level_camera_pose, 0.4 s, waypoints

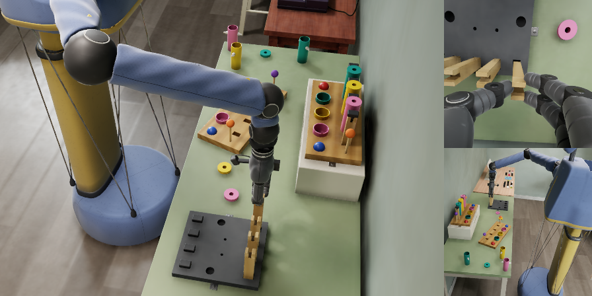R 116 1177 991, 1 100 0, 18 0 98, 13, tips 0 -18 176, 15 18 178, -15 17 178. Base. Camera 1353, 0 70 71, 100 -1 0
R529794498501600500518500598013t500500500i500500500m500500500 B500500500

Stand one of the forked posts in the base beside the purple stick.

R534788538501600500526500597000t500513495i500489496m500491496
